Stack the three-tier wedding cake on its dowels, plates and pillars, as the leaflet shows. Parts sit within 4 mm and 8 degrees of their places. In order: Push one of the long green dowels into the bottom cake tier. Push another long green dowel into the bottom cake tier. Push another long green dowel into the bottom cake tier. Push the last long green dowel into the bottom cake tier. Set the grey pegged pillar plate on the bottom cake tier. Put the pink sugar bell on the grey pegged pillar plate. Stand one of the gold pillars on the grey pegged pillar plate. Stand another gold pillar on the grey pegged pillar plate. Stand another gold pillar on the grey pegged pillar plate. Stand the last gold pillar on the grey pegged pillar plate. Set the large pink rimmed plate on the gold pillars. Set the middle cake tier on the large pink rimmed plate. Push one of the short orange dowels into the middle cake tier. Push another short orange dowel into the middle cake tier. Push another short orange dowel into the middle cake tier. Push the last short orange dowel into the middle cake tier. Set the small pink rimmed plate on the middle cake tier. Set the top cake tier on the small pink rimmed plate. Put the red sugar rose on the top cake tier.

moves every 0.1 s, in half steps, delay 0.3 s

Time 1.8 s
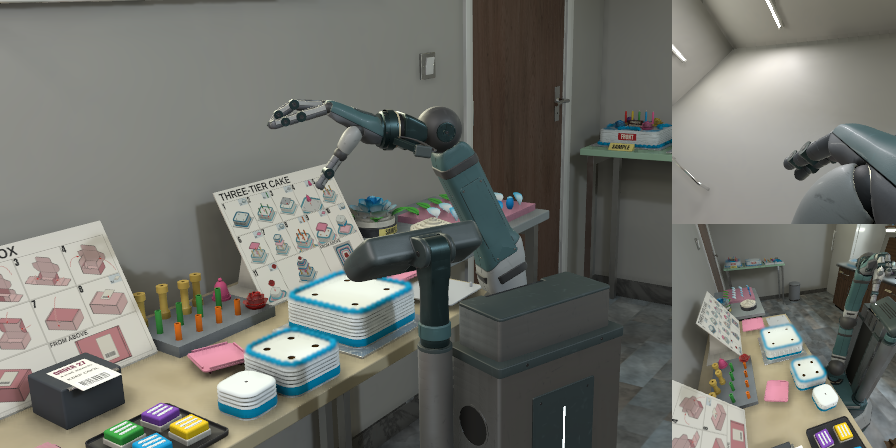C514 R482546557420554475445416495096t515488623i521606624m504606625e568626581

hold
E509505
E532518
E565536
E598555
E623569
E636576
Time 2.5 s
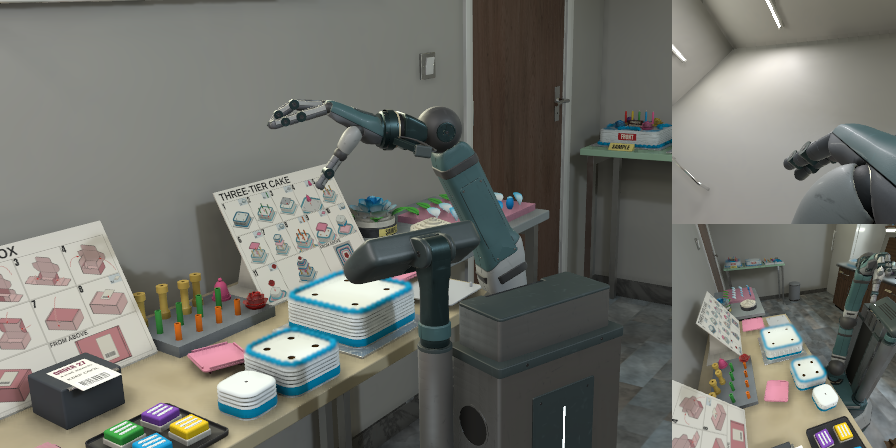C514 R482546557420554475445416495096t515488623i521606624m504606625e568626581

E634575
E619566
E591550
E555530
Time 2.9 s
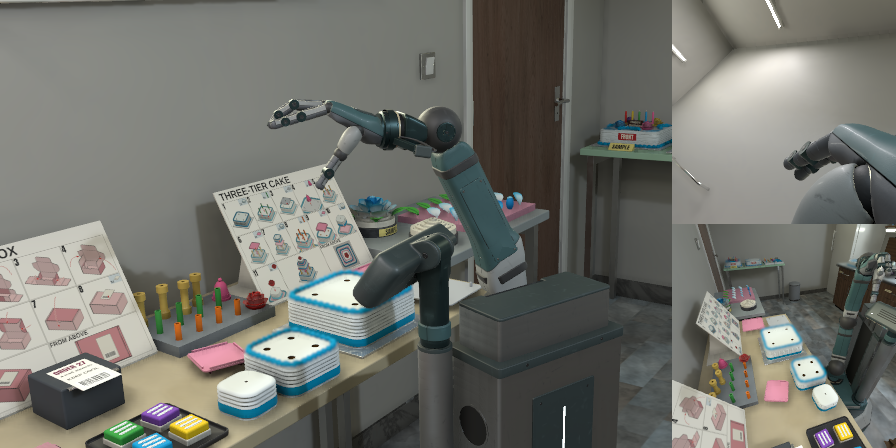C514 R482546557420554475445416495096t515488623i521606624m504606625e568626581

hold
hold
hold
hold
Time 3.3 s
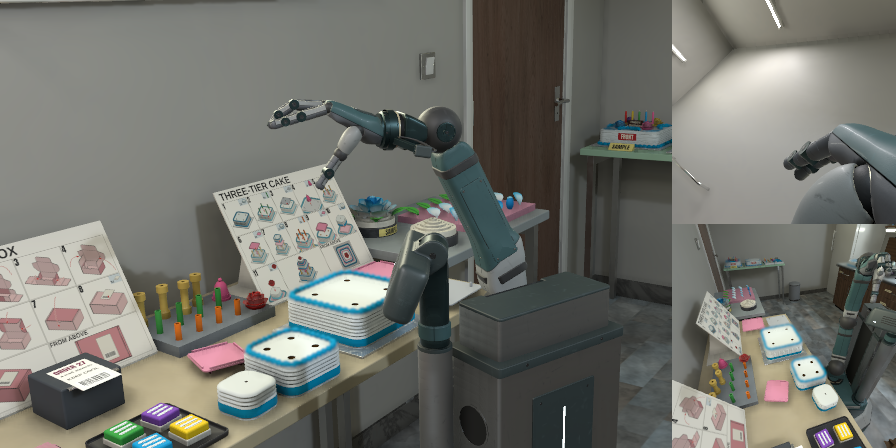C514 R482546557420554475445416495096t515488623i521606624m504606625e568626581

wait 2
E498500
E483495
E456486
E422476
E391466
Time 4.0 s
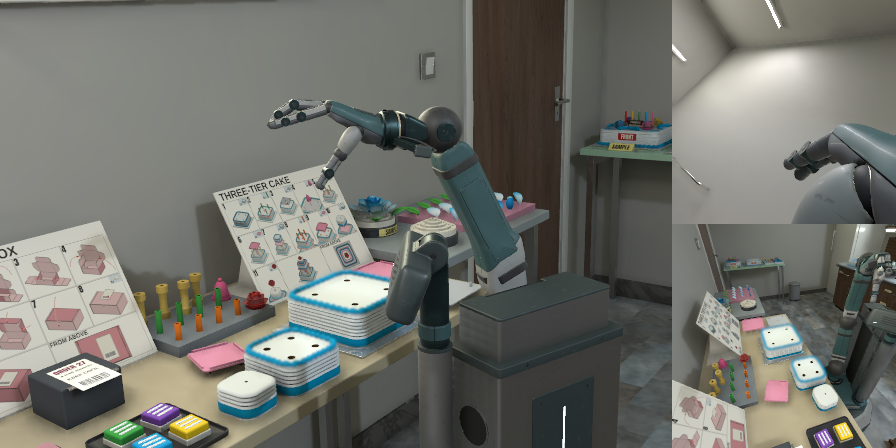C514 R482546557420554475445416495096t515488623i521606624m504606625e568626581

E369459
E361456
E365458
E384463
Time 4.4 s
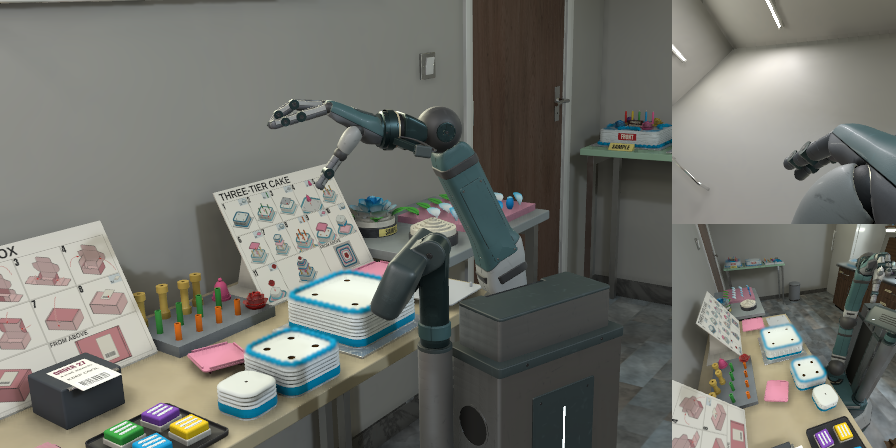C514 R482546557420554475445416495096t515488623i521606624m504606625e568626581

E413473
E449484
hold
hold
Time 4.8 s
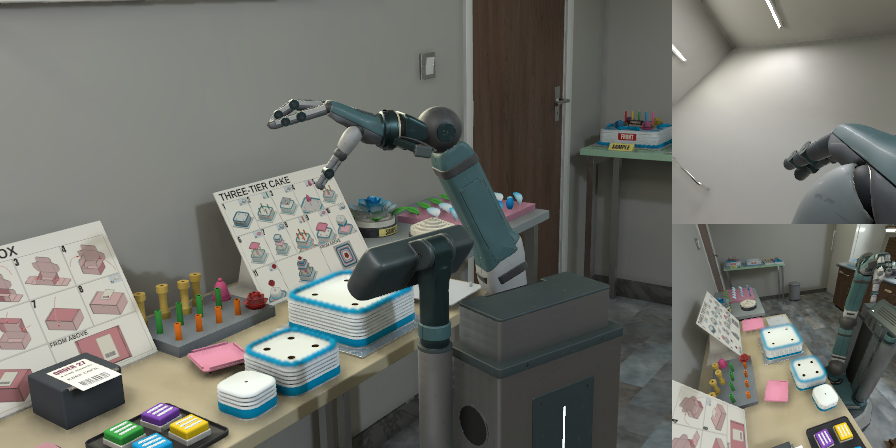C514 R482546557420554475445416495096t515488623i521606624m504606625e568626581

hold
hold
hold
hold
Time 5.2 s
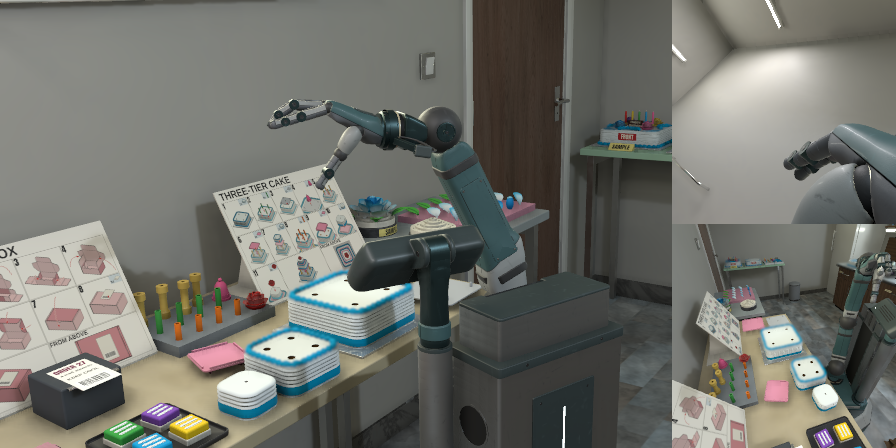C514 R482546557420554475445416495096t515488623i521606624m504606625e568626581

hold
hold
Ri501500500m501500500
Ri502500500m502500500
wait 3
Ri501500500
hold
R497502503500502500500
R479510517502508496500
R462520534503516493500
R444530550502522490500
R437536566503528488500
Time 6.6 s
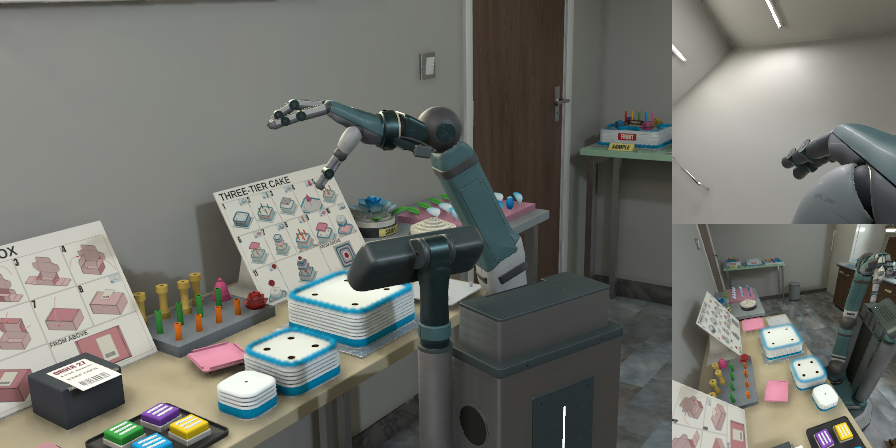C514 R482546557419554475445416496096t515488623i524605624m506606625e568626581

R434540576504528486500
R443540582502528486500
R451542588502528486500
R458542593501528487500
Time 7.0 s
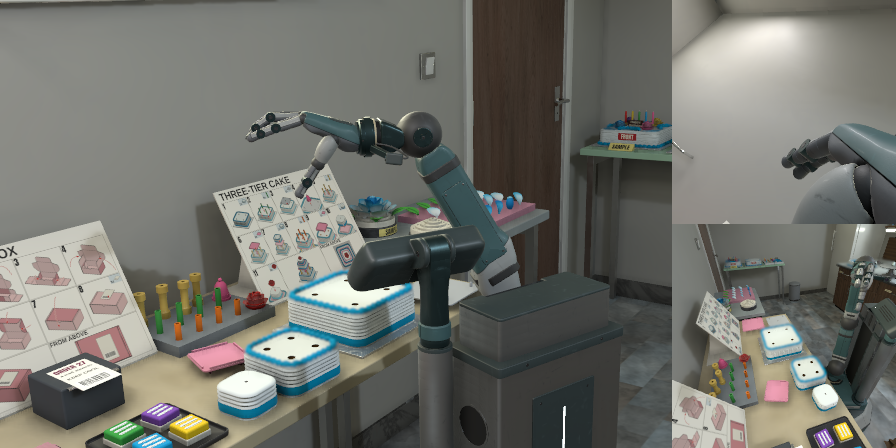C514 R471553567421560489439421503096t515488623i524605624m506606625e566626578

R467542597501528487500
R474542600499528487500
R484542602499528487500
R490542604499528487500
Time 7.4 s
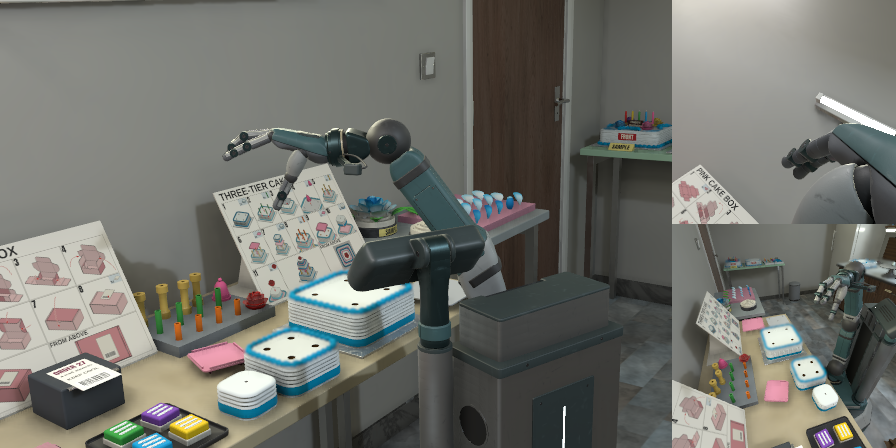C514 R460562586427568506433427516096t515488623i524605624m506606625e561625576

R499540604499528487500
R503540604497526488500
R511540605497526488500
R518540604497526488500
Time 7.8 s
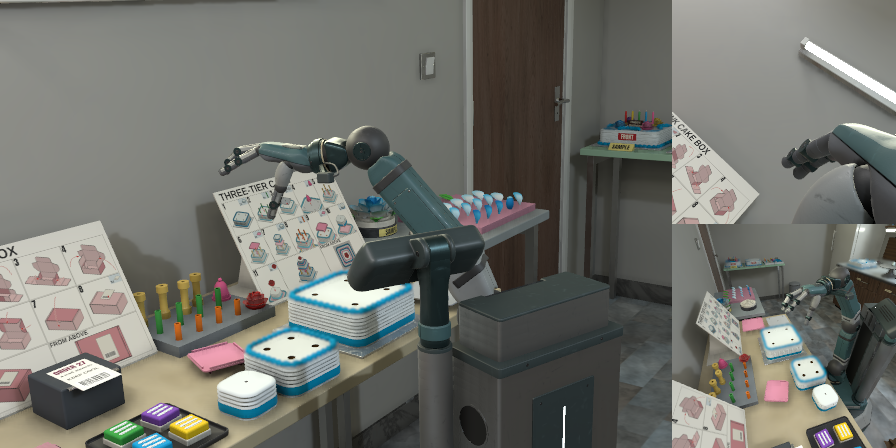C514 R456572608437575519431434530096t515488623i524605624m506606625e557625575

R525540602497526488500
R530540602494526489500
R537538601494526489500
R542538599494526489500
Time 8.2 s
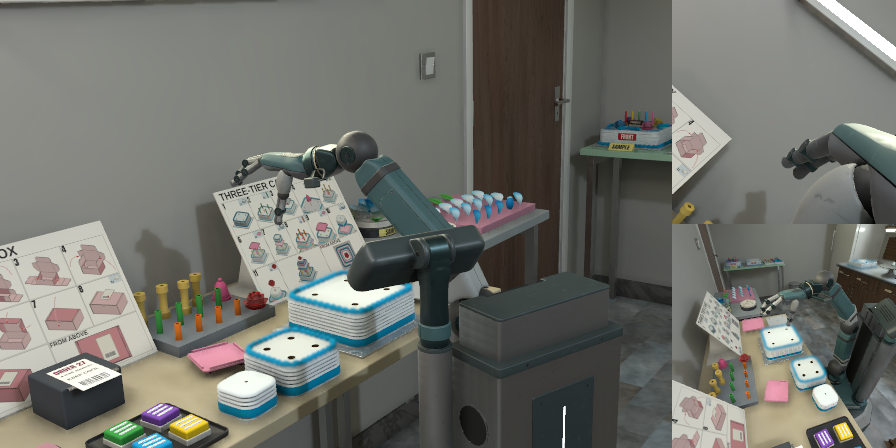C514 R458581630449581528433442545096t515488623i524605624m506606625e553624576

R548538595494524489500
R554538591494524489500
R560538589493524491500
R565538587493524491500
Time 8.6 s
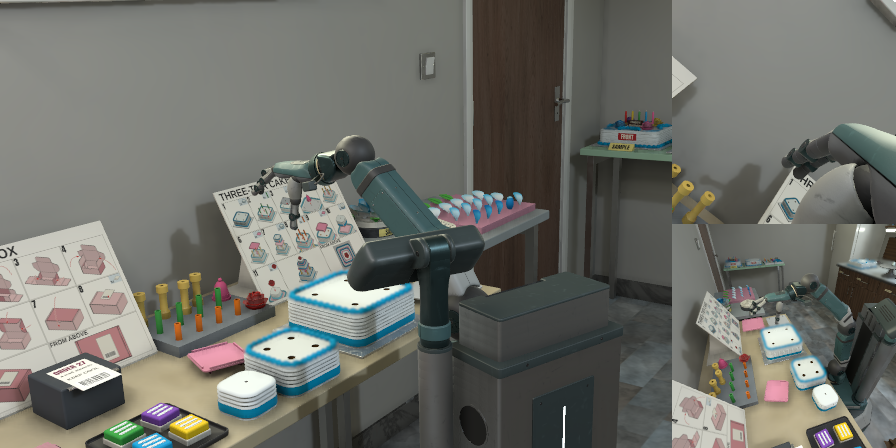C514 R465590651461586532438450561096t515488623i524605624m506606625e550624579

R570538585493524491500
R574536580492524492500
R575534574492524492500
R573532568492522492500
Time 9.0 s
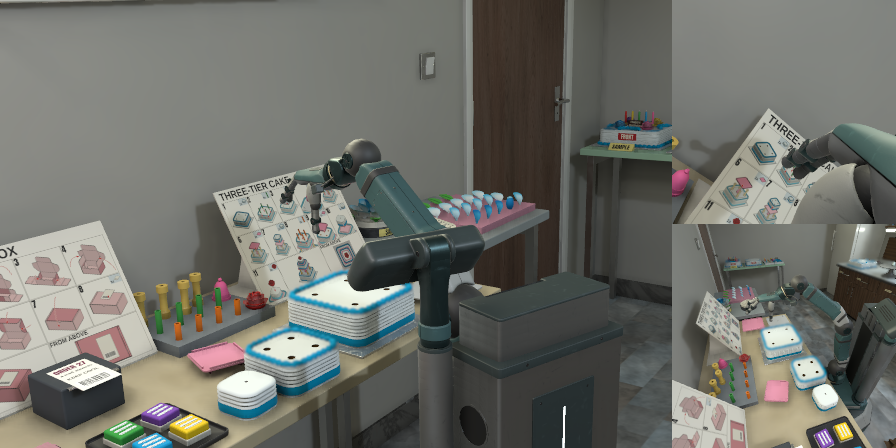C514 R479599672475591533448459575096t515488623i524605624m506606625e547625584

R560524552493516495500
R541516535495512496500
R523508518
R510502507
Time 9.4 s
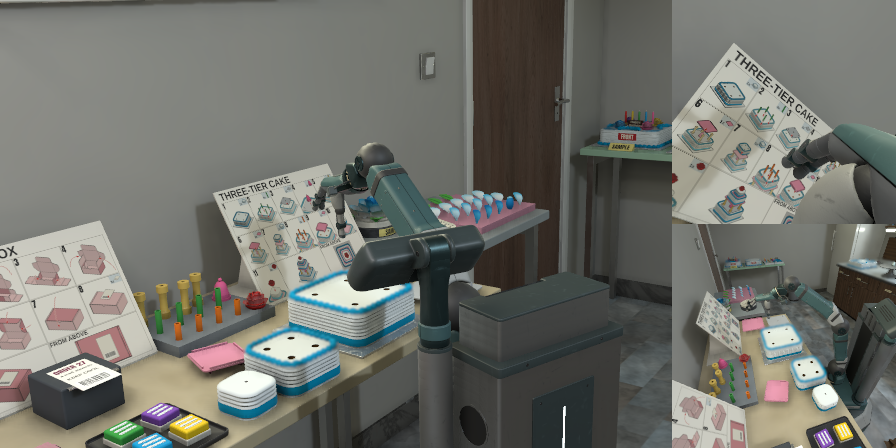C514 R492606686484594531458465584096t515488623i524605624m506606625e547625587

hold
hold
hold
hold
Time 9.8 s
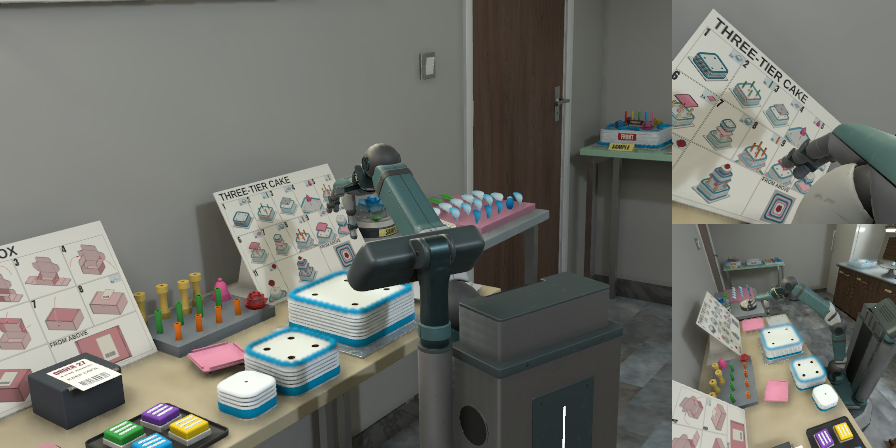C514 R498608690487595530462468587096t515488623i524605624m506606625e546625589

R500502500
Re503492493
hold
Re505486489
Re506482487
Re506480485
